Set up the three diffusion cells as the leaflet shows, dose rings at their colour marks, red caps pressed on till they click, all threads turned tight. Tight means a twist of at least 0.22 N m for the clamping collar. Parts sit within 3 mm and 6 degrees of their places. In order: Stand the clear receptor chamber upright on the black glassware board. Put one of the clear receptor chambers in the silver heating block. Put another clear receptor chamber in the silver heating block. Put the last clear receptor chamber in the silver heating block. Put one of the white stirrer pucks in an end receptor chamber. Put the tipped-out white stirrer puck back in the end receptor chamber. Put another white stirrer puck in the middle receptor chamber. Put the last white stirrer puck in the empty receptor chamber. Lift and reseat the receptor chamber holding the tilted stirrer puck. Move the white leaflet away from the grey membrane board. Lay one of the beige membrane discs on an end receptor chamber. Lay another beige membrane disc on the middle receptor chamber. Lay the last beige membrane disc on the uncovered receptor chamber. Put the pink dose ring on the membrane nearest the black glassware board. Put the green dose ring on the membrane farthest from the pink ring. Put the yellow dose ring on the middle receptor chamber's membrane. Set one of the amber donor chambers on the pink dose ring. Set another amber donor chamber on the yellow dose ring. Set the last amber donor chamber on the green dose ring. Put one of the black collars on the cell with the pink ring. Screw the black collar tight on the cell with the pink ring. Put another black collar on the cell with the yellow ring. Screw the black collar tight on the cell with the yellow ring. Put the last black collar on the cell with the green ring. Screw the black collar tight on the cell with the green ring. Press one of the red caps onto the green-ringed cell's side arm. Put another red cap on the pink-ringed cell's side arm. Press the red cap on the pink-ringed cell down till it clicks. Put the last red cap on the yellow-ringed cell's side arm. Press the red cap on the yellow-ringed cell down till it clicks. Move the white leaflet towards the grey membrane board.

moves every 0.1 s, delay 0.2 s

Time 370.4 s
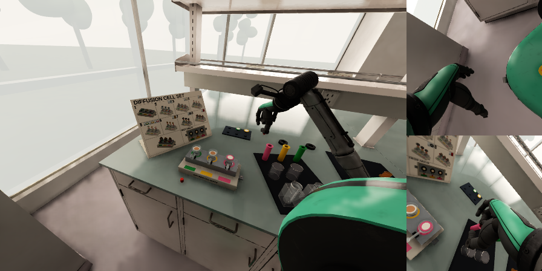C533 R564563368499600500506500600025t516519606i516575608m506543574r490540566l479539559e606567291 L424728205493598481546486412096t515512623i521394624m504394625r487393622l472396602e461602165 E468528

B502496527
B504493545
B506491557
B507490562
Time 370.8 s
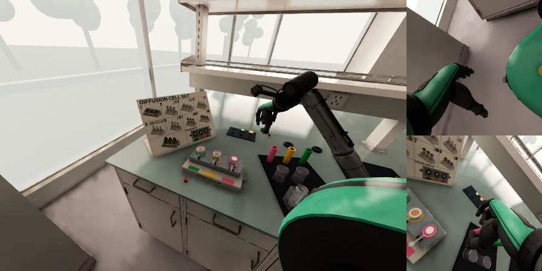C533 R564562368499600501506500600025t516519606i516575608m506543574r490540566l479539559e605567292 L424728205493598481546486412096t515512623i521394624m504394625r487393622l472396602e461602166 E468528

B506491560
B505492550
B503495534
B501497518
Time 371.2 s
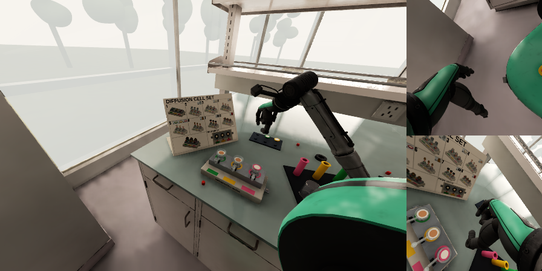C533 R564563368499600500506500600025t516519606i516575608m506543574r490540566l479539559e606567291 L424728204493598480546486412096t515512623i521394624m504394625r487393622l472396602e461602165 E468528

B501497517
B503494529
B506490545
B507488554
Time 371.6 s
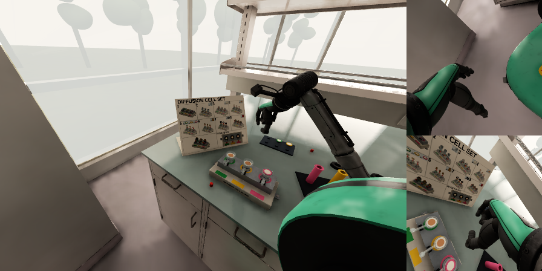C533 R564562368499600501506499600025t516519606i516575608m506543574r490540566l479539559e606567292 L424728205493598481546486412096t515512623i521394624m504394625r487393622l472396602e461602166 E468528

B507489554
B505491543
B503495525
B502496515
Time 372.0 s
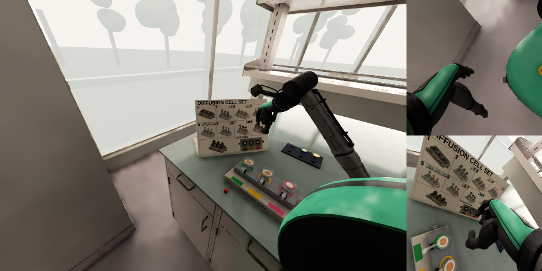C533 R564563368499600500506500600025t516519606i516575608m506543574r490540566l479539559e605567291 L424728204493598480546486412096t515512623i521394624m504394625r487393622l472396602e461602165 E468528

B503494522
B506488537
B508486545
B508487542
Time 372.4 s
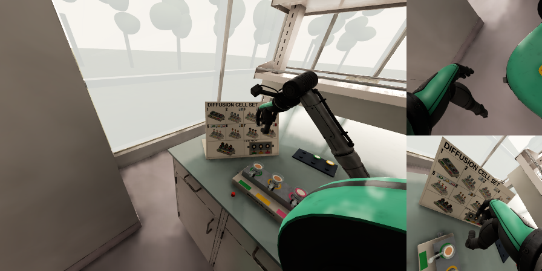C533 R564562368499600501506499600025t516519606i516575608m506543574r490540566l479539559e606567292 L424728205493598481546486412096t515512623i521394624m504394625r487393622l472396602e461602166 E468528

B505492527
hold
hold
hold
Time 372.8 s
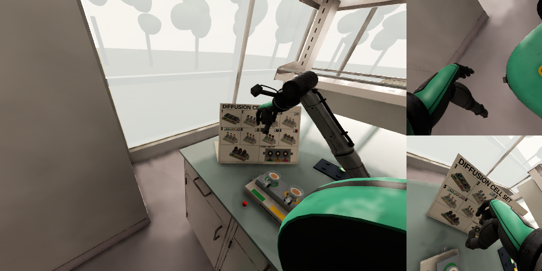C533 R564563368499600500506500600025t516519606i516575608m506543574r490540566l479539559e605567290 L424728204493598480546486412096t515512623i521394624m504394625r487393622l472396602e461602164 E468528

hold
hold
hold
hold
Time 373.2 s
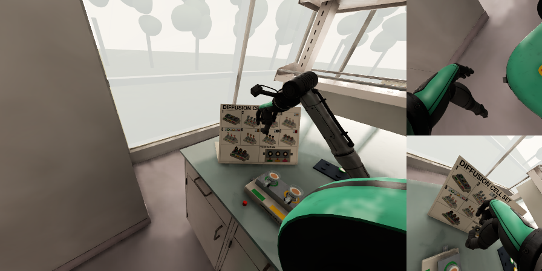C533 R564563368499600500506500600025t516519606i516575608m506543574r490540566l479539559e605567291 L424728204493598481546486412096t515512623i521394624m504394625r487393622l472396602e461602165 E468528

hold
R513504499500503500500
R527510500500506500500
R541514499500509500500
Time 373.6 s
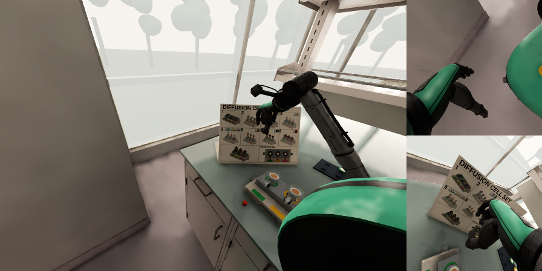C533 R565563368499600500506500600025t517519606i516575608m506543574r490540566l479539559e606567292 L424728205493598481546486412096t515512623i521394624m504394625r487393622l472396602e461602166 E468528

R549514497500511500500
R554513496500511499500
R555513496500511499500
R555513496500511499500
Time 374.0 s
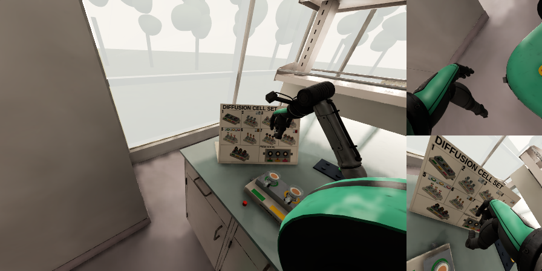C533 R585569367498600501521500598025t516519606i516575608m506543574r490540566l479539559e605576283 L424728205493598481546486412096t515512623i521394624m504394625r487393622l472396602e461602165 E468528

R554513496500511499500
R554513496500511499500
R555513497500511499500e503502488
R555515498500512499500e504500490
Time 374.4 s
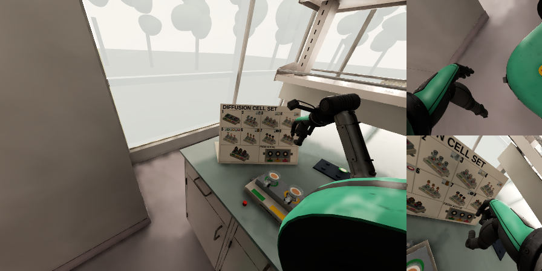C533 R607574365499600501536500593025t516519606i516575608m506543574r490540566l479539559e604580277 L424728205493598481546486412096t515512623i521394624m504394625r487393622l472396602e461602165 E468528

R554516498500511499500
R553517499500511499500
R553518500500511499500
R552520501500511499500
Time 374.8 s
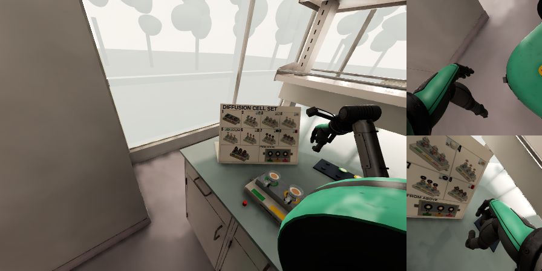C533 R627580363499600500549500587025t516519606i516575608m506543574r490540566l479539559e605581274 L424728205493598481546486412096t515512623i521394624m504394625r487393622l472396602e461602165 E468528

R552521501500511499500
R551522503500512499500
R551524503501512499500
R549526504501513499500
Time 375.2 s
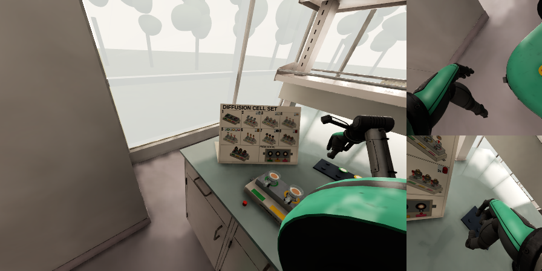C533 R649589363499600500562501579025t516519606i516575608m506543574r490540566l479539559e606579274 L424728205493598481546486412096t515512623i521394624m504394625r487393622l472396602e461602165 E468528

R549526505500513499500e506484511
R549526506500514498500
R547526506501515498500
R538521504501513498500
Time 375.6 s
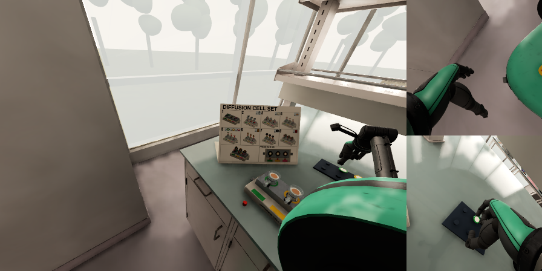C533 R669600365498600499575502566025t516519606i516575608m506543574r490540566l479539559e608575279 L424728205493598481546486412096t515512623i521394624m504394625r487393622l472396602e461602165 E468528

R528514503501510499500
R517506502500507499500
R509502501500505498500
R504499501
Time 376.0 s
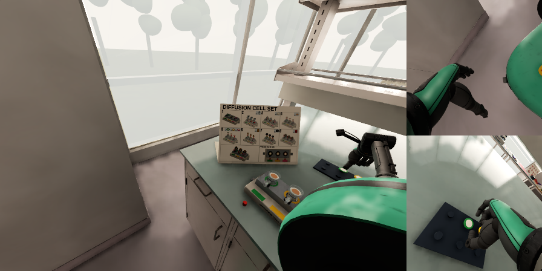C533 R684608366499600500585501552025t516519606i516575608m506543574r490540566l479539559e609564288 L424728205493598481546486412096t515512623i521394624m504394625r487393622l472396602e461602165 E468528

hold
hold
R500500500
hold
hold
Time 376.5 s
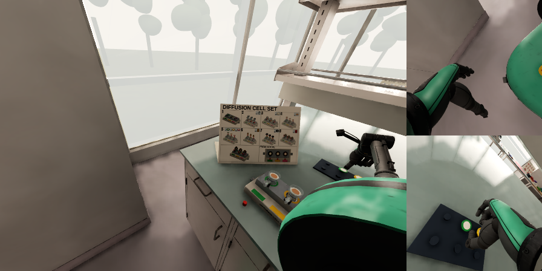C533 R685608366500600500586500550025t517519606i516575608m506543574r490540566l479539559e609564289 L424728205493598481546486412096t515512623i521394624m504394625r487393622l472396602e461602165 E468528

hold
hold
hold
R499500501
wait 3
R500504501
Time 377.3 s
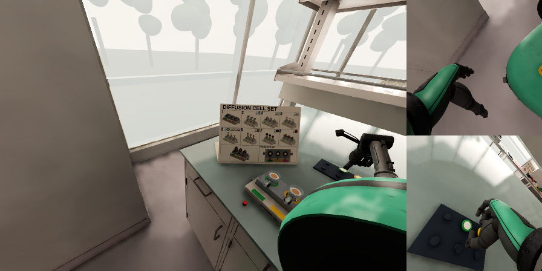C533 R685608366500600500586500550025t516519606i516575608m506543574r490540566l479539559e609564289 L424728205493598481546486412096t515512623i521394624m504394625r487393622l472396602e461602165 E468528

R499510502501500501500
R499515502
R499516501
R500514500
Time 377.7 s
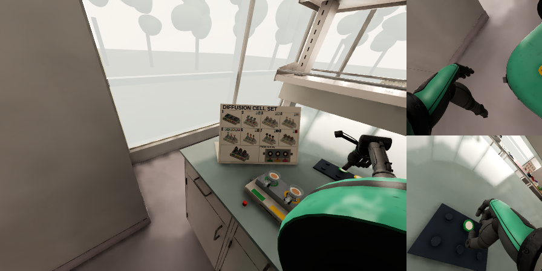C533 R685612367499600501586500550025t516519606i516575608m506543574r490540566l479539559e608564290 L424728205493598481546486412096t515512623i521394624m504394625r487393622l472396602e461602165 E468528

R500510500
R500506500
R500504500
hold
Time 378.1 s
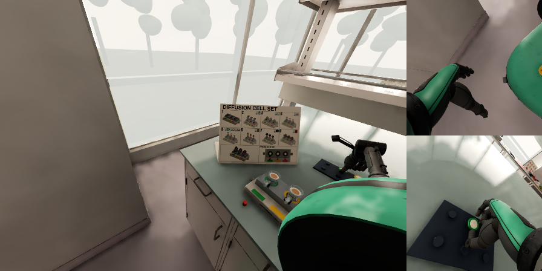C533 R685616367499600501586500550025t516519606i516575608m506543574r490540566l479539559e608564290 L424728205493598481546486412096t515512623i521394624m504394625r487393622l472396602e461602165 E468528

R500500500
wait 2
Rt500502500i500497500
Rt500504500i500495500
Ri501495500
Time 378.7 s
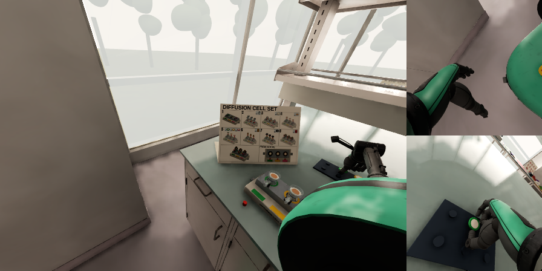C533 R685617367500600501586500550025t516519606i516574608m506543574r490540566l479539559e607564291 L424728205493598481546486412096t515512623i521394624m504394625r487393622l472396602e461602165 E468528

Ri501495500
Ri501495500
Rt501503500i501495500
Rt500501500i500499499
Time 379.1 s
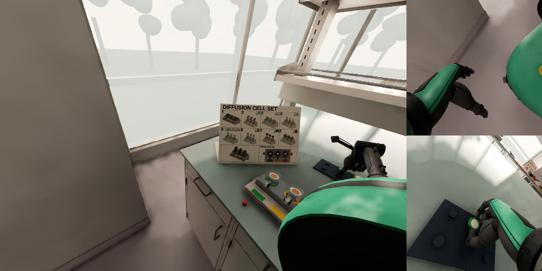C533 R685617367500600501586500550018t516523606i517569608m506543574r490540566l479539559e607564291 L424728205493598481546486412096t515512623i521394624m504394625r487393622l472396602e461602165 E468528

Rt500503499i500498498m500500497r500500497l500501498
R500500500l501500497
R500494500t500504499i500495499m500500497r500500497l501500497
R500489500500499500500m500500497r500500497l501500498
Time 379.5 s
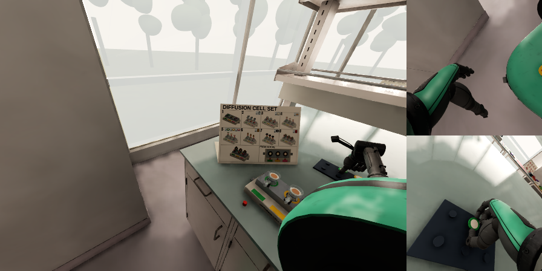C533 R685617367500600501586500550017t517524607i517568607m506543572r490540565l479540558e608564291 L424728205493598481546486412096t515512623i521394624m504394625r487393622l472396602e461602165 E468528

R499485500500495500500m500500497r500500497l500500498
R496484499500490500500i501495498m500500497r500500497l500500498
R490482499500485500500
R484480498499481500500m500500497r500501498l500501498
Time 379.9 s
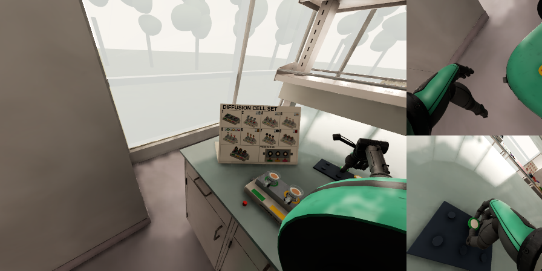C533 R685613367500600501585500553017t517524607i517568608m506543569r490540561l479539555e608564289 L424728205493598481546486412096t515512623i521394624m504394625r487393622l472396602e461602165 E468528

R477480496499480500500
R471480495500480500500
R464482493500479500500m500501499r500501499l500501499
R459483492500479501500
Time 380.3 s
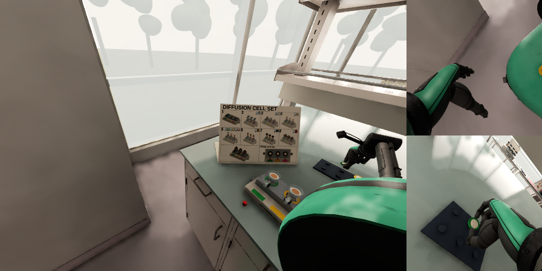C533 R677605366500600500567500574017t517524607i517568608m506543565r490540559l478540553e609571281 L424728205493598481546486412096t515512623i521394624m504394625r487393622l472396602e461602165 E468528

R454485491500479501500
R450486489500480501500r500501499
R446488488499480501500e495516480
R444489487499479501500e495514481
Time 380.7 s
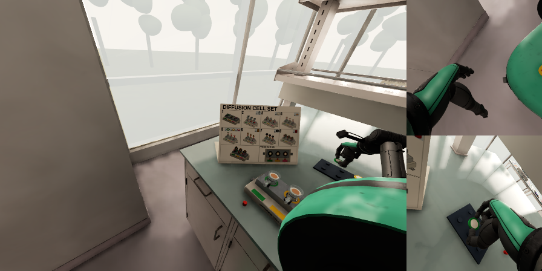C533 R662598363501600500546499589017t517524607i517568608m506544565r490541558l478541552e607577275 L424728205493598481546486412096t515512623i521394624m504394625r487393622l472396602e461602165 E468528

R443490486499479502500e493513482
R442492485499480502500
R442493484499480502500
R442494483499480501500
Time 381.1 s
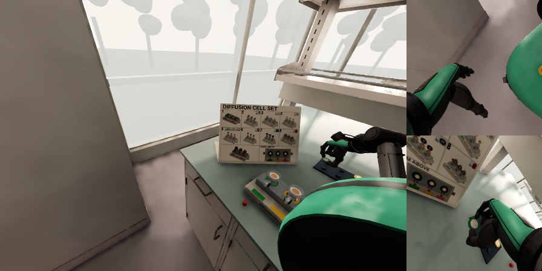C533 R637593357501600500515500599017t517524607i517568608m506544565r490542557l478541552e603585265 L424728205493598481546486412096t515512623i521394624m504394625r487393622l472396602e461602165 E468528

R443495483500480501500
R443496482500480502500
R444497482499480502500
R446497482499480501500
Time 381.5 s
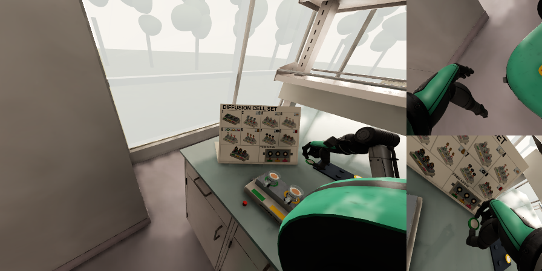C533 R614591350501600501487500599017t517524607i517568608m506544565r490542557l478541552e599590259 L424728205493598481546486412096t515512623i521394624m504394625r487393622l472396602e461602165 E468528

R449497483499479501500
R453497484499479501500
R458497485499479501500
R463497487499480501500
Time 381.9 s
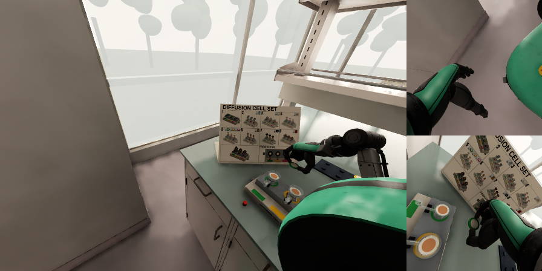C533 R592590343501600500459500591017t517524607i517568608m506544565r490542557l478541552e597592256 L424728205493598481546486412096t515512623i521394624m504394625r487393622l472396602e461602165 E468528

R472497491500484502500e506495498
R482498495500488502500e512490497
R491499498499492501500e510491498
R495499499
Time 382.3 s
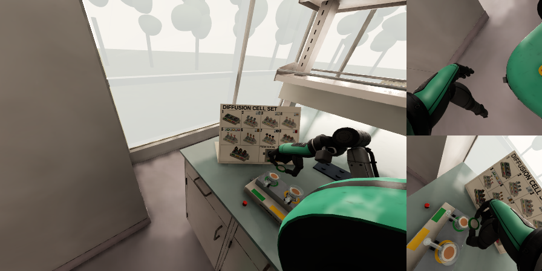C533 R579588338501600500438500578017t517524607i517568608m506544565r490542557l478541552e599590255 L424728205493598481546486412096t515512623i521394624m504394625r487393622l472396602e461602165 E468528

hold
hold
hold
hold
